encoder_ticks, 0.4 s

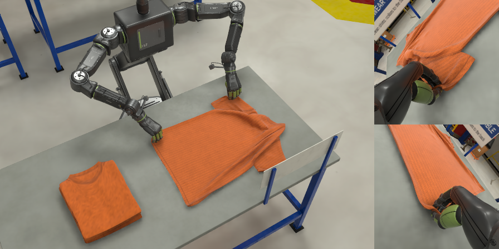R joints 82 55 -98 95 78 -39 9, 544 -226 16, 1 0 -100, 82 57 1, 1, tips 17 43 122, 21 60 125, 4 59 124, -13 56 122, -28 57 109. L joints 100 62 -122 109 -124 38 -129, 501 268 16, 0 0 -100, -96 27 0, 1, tips 16 -43 122, 21 -59 125, 4 -59 124, -13 -54 121, -28 -56 109. Torso joints 355. Base. Camera 1802 -744 1721, -56 32 -77, 50 86 -1
2983,2676,934,3125,2940,1605,2151,1,17,43,122,21,60,125,4,59,124,-13,56,122,-28,57,109,3181,2753,662,3288,634,2475,580,1,16,-43,122,21,-59,125,4,-59,124,-13,-54,121,-28,-56,109,355,0,0,2048

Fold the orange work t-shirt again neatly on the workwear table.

2989,2679,938,3130,2945,1597,2149,0,17,55,117,20,49,122,4,55,123,-12,55,122,-28,57,109,3188,2760,673,3312,619,2515,624,0,17,-55,117,20,-48,121,4,-55,123,-13,-54,122,-28,-56,109,355,0,0,2048
